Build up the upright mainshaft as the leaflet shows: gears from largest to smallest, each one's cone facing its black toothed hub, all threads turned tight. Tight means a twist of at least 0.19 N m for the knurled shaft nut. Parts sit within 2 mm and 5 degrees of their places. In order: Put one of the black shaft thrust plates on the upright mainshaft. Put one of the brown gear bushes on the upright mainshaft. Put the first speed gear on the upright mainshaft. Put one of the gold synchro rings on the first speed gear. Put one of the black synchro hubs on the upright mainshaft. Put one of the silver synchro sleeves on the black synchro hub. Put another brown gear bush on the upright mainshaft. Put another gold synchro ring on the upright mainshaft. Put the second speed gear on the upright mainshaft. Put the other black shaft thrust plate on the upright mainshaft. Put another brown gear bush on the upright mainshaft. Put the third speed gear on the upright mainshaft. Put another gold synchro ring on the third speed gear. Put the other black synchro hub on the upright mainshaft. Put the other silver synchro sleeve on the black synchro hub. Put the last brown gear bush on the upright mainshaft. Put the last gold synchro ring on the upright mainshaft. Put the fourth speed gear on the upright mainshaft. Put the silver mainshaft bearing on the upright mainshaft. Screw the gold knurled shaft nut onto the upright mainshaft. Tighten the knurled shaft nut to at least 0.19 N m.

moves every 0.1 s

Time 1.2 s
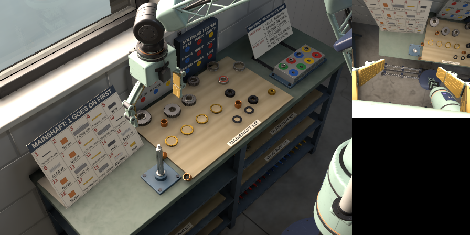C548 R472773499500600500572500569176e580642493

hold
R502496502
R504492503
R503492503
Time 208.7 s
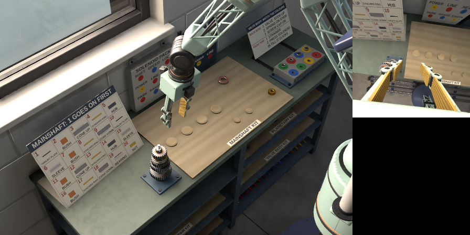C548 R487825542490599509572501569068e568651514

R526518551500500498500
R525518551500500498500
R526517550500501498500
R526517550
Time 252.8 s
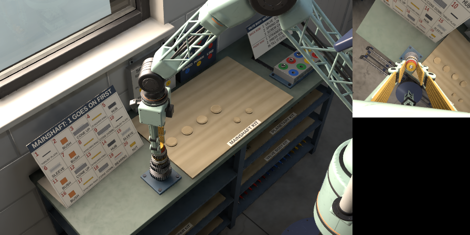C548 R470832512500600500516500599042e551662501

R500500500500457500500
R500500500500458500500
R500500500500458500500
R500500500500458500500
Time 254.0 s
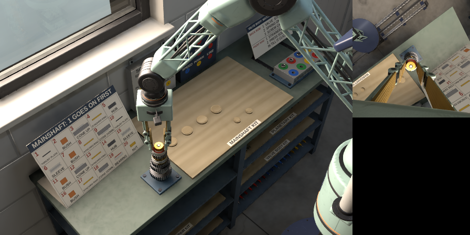C548 R470832512500600500400500492042e551662501

R500500500500458500500
R500500500500459500500
R500500500500472500500
R500500500500488500500
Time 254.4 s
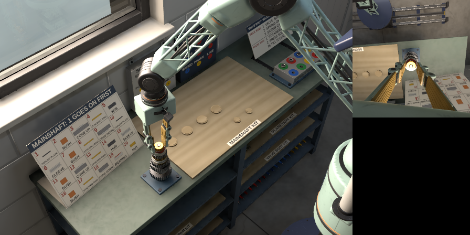C548 R470832512500600500415500447042e551662501

hold
R500500500500500500483
hold
hold
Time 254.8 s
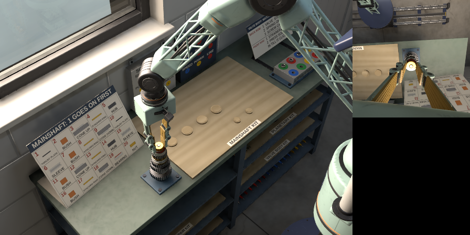C548 R470832512500600500416500446035e551662501

hold
hold
hold
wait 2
R499500500500517501500
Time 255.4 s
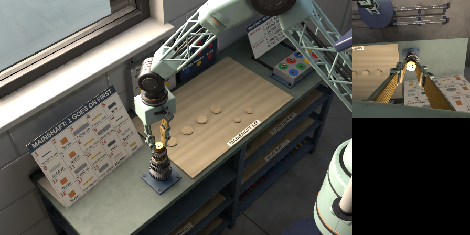C548 R470832512500600500415500447035e551662501

R499500500500534501500
R499500500500543500500
R499500500500544500500
R499500500500544501500
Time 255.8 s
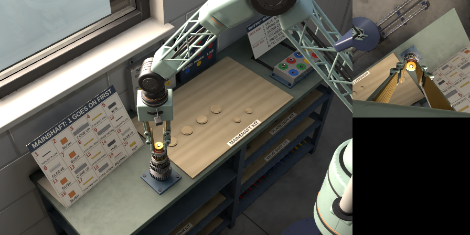C548 R470832512500600500400500504035e551662501

R498500500500544500500
R498500500500543500500
R498500500500543501500
R498500500500543501500
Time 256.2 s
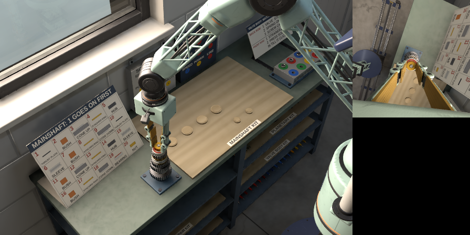C548 R470832512501600500421500561035e551662501

R498500500500544501500
R498500500500544501500
R498500500500544501500
R497500500500543500500
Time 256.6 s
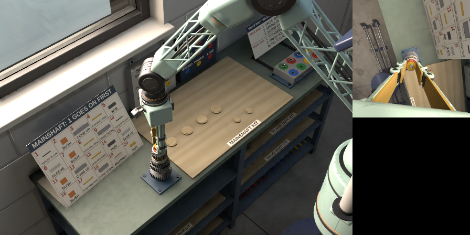C548 R471832512501600500471500596035e551662502

R497500500500543500500
R497500500501543501500
R498500501501544502500
R498500501501544501500
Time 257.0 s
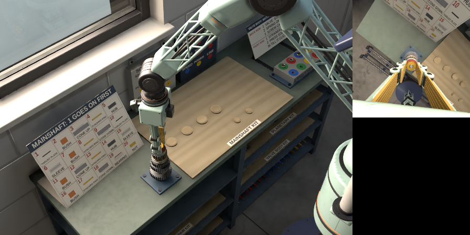C548 R471832512500600500531500595035e551662501

R497500501500544500500
R497500501500543500500
R498500501501543501500
R498500501501543501500
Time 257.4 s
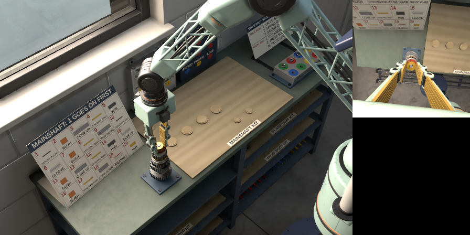C548 R470832512501600500580500560035e551662502

R498500501501543501500
R498500501500544501500
R498500501500544501500
R498500502500543500500
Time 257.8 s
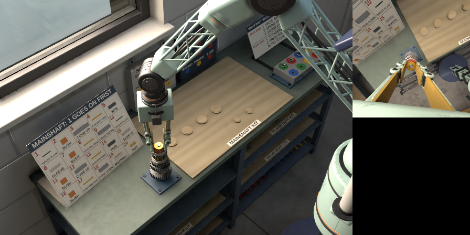C548 R470832511500600499600500502035e551662502

R498500502501543500500
R498500502501543500500
R499500501500544500500
R499500501500544501500
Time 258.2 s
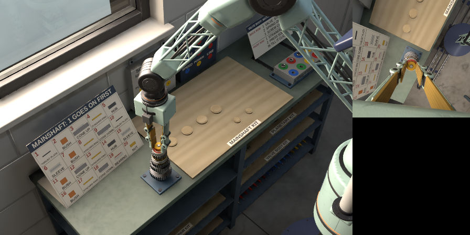C548 R470832512500600499583499444035e551662501

R499500501500544501500
R499500501501543500500
R499500501501543500500
R499500501500538500500
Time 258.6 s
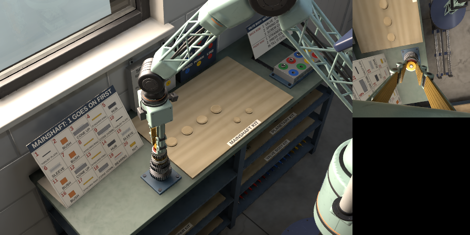C548 R470832512500600500536500407035e551662501

R499500501500529501510
R499500501500517501507
R499500501500507500500
R500500501500502500500
